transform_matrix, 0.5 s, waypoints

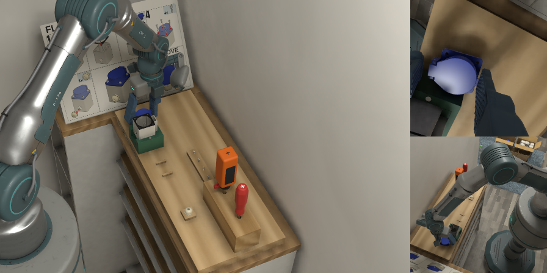R 564 275 68, 0 1 -100, 100 -2 0, 65. Base. Camera -154 -936 1503, 41 54 -74, 82 -57 4
matrix: 0.022 1.000 -0.002 0.564 1.000 -0.022 0.006 0.275 0.006 -0.002 -1.000 0.068; gripper: 0.065
base: 0.000 0.000 0.000

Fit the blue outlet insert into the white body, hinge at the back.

matrix: 0.022 1.000 -0.001 0.562 1.000 -0.022 0.006 0.275 0.006 -0.001 -1.000 0.063
